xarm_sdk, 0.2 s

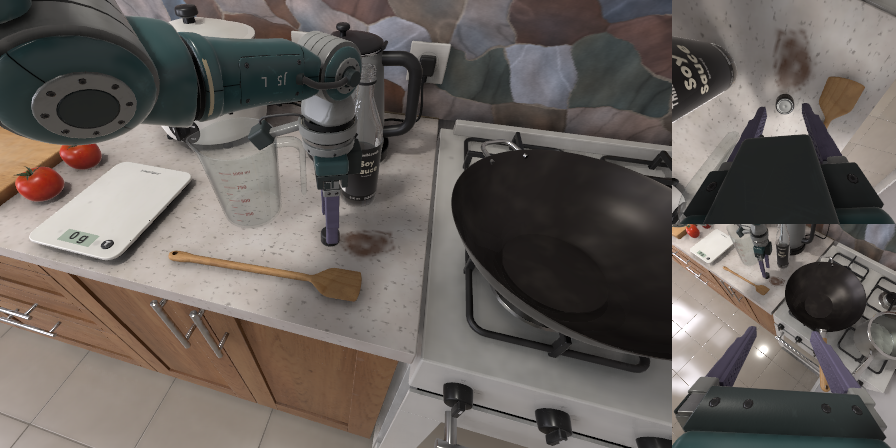R 338 -69 353, 9 66 -75, 98 -20 -6, 80. L 305 376 42, 0 0 -100, -38 -93 0, 52. Camera 140 70 396, 35 60 -72, 87 -50 0
right.set_servo_cartesian([337.9, -69.3, 353.0, -175.3, -41.6, 75.3])
right.set_gripper_position(850)
left.set_servo_cartesian([304.5, 376.2, 41.5, -179.9, 0.1, -22.1])
left.set_gripper_position(553)

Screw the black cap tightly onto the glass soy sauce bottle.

right.set_servo_cartesian([337.9, -69.3, 352.9, -175.3, -41.6, 75.3])
left.set_servo_cartesian([304.9, 374.8, 24.5, -179.9, 0.0, -22.1])
